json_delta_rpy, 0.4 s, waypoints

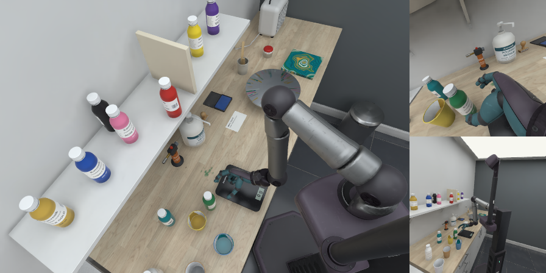R 299 379 1029, -25 81 -53, 96 29 0, 74, tips 15 2 124, 24 91 125, 7 91 125, -10 40 66, -21 39 60. Camera -41 457 2036, 52 -6 -85, -28 -96 -10

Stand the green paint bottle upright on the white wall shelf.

{"arm": {"position": {"x": -22.7, "y": 72.9, "z": -46.9}, "thumb": {"thumb_x": 0.1, "thumb_y": 0.1, "thumb_z": 0.0}, "index": {"index_x": 0.0, "index_y": 0.2, "index_z": 0.0}, "middle": {"middle_x": 0.0, "middle_y": 0.2, "middle_z": 0.0}, "ring": {"ring_x": -0.1, "ring_y": 0.1, "ring_z": -0.3}, "little": {"little_x": 0.4, "little_y": 0.0, "little_z": 0.0}}}
